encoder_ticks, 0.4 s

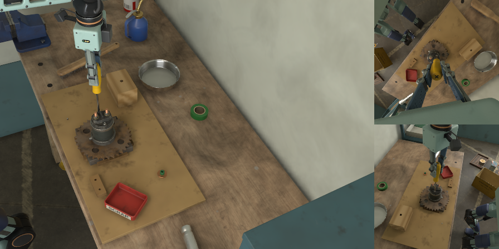R joints -8 10 4 91 -1 79 -136, 466 83 284, 0 0 -100, 53 85 -1, 26. Torso joints 356. Camera 225 -786 1125, 35 55 -76, 89 -46 8
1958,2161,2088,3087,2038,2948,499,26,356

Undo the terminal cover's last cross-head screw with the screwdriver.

1958,2162,2087,3076,2039,2959,504,0,356
